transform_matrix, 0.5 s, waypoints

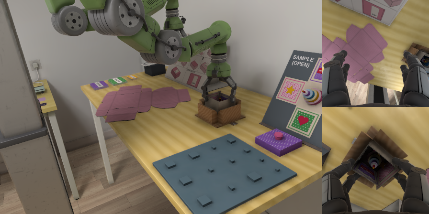R 581 -36 87, 0 0 -100, -64 77 0, 86, tips 18 -55 147, 18 46 147, -18 49 146, -18 -45 147. L 576 273 249, 0 0 -100, 31 -95 0, 126, tips 18 74 147, 18 -74 147, -18 -74 147, -18 74 147. Base. Camera -49 -779 476, 40 83 -39, 87 -48 -10
right matrix: -0.766 -0.643 0.001 0.581 -0.643 0.766 0.005 -0.036 -0.004 0.003 -1.000 0.087; gripper: 0.086; thumb: 0.018 -0.055 0.147; index: 0.018 0.046 0.147; middle: -0.018 0.049 0.146; ring: -0.018 -0.045 0.147
left matrix: 0.951 0.308 0.002 0.576 0.308 -0.951 0.001 0.273 0.002 -0.001 -1.000 0.249; gripper: 0.126; thumb: 0.018 0.074 0.147; index: 0.018 -0.074 0.147; middle: -0.018 -0.074 0.147; ring: -0.018 0.074 0.147
base: 0.000 0.000 0.000

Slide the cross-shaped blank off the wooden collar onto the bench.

right matrix: -0.765 -0.644 0.004 0.581 -0.644 0.765 0.003 -0.036 -0.005 0.000 -1.000 0.098; gripper: 0.084; thumb: 0.018 -0.054 0.147; index: 0.019 0.046 0.147; middle: -0.018 0.046 0.146; ring: -0.018 -0.045 0.146
left matrix: 0.951 0.308 0.001 0.575 0.308 -0.951 0.002 0.273 0.002 -0.001 -1.000 0.249
